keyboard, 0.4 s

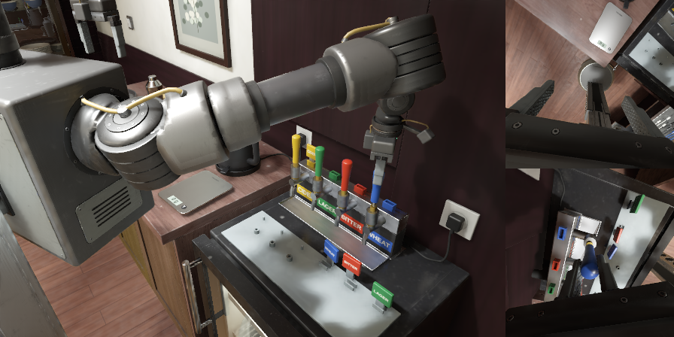R 287 490 732, 0 100 0, -39 0 -92, 24. L -385 207 931, 0 100 0, 87 0 -50, 110. Base. Camera 766, -2 53 85, 100 4 0

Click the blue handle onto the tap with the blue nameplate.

R> f10 x8
